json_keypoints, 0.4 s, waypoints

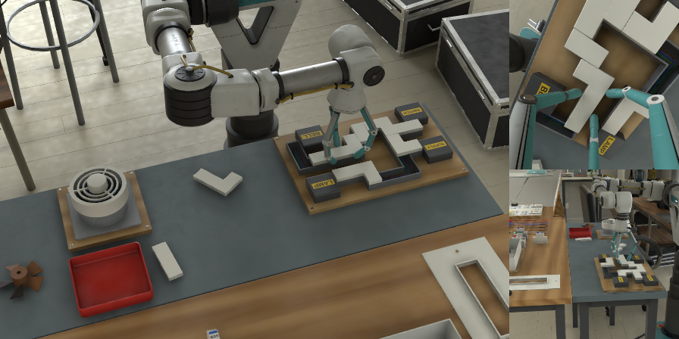R 363 119 45, 0 -2 -100, 100 5 0, 50, tips 0 -32 199, 26 16 199, -28 16 200. Camera 1679 -414 1372, -69 17 -70, 27 96 -3
{"arm": {"points": [363.6, 121.2, 164.9, 328.4, 117.3, 45.0, 398.4, 121.0, 44.8], "thumb": [0.0, -31.9, 199.4], "index": [26.3, 15.6, 198.9], "middle": [-27.6, 15.9, 199.7]}}

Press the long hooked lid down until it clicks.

{"arm": {"points": [348.9, 95.7, 177.7, 342.2, 118.3, 58.5, 380.0, 119.8, 62.8], "thumb": [0.0, -14.3, 199.4], "index": [11.8, 6.6, 199.8], "middle": [-11.0, 6.9, 199.8]}}
